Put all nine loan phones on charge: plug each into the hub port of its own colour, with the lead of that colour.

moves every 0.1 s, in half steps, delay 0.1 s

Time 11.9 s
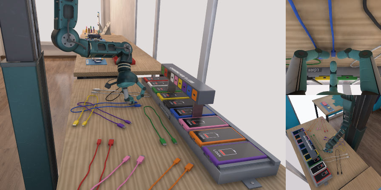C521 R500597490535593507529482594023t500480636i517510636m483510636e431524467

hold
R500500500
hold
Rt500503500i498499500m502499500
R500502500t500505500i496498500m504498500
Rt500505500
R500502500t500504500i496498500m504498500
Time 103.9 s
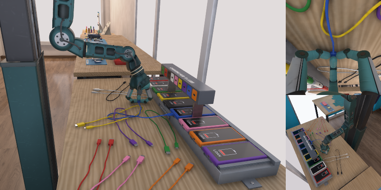C521 R504598495499596528412486545007t500482637i515508637m499500631e427524470

R499500498513500502500t500505497i493496496
R501496497524500502500t500502499i498499499
R501496496526500502500t500499500i501500500
R499496498521500499500t500498500i501501500m499501500
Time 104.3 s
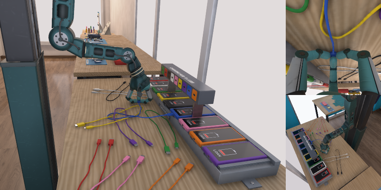C521 R504598495498592538412480544008t500482637i515508637m499501631e427523472

R500496500513500500500t500497500i502501500m498501500
R500496500t500497500i503501500m497502500
R502498493t500496500i504502500m493504502
R501500485497500499500t500499500i502501500m487507504
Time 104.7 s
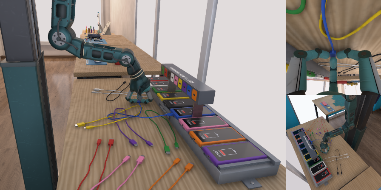C521 R504597495498589545412477542013t500479637i517510637m497502631e426523474

R500500483t500501500i501500499m488507504
R500500483m491505503
R500500489498500501500m495503502
hold
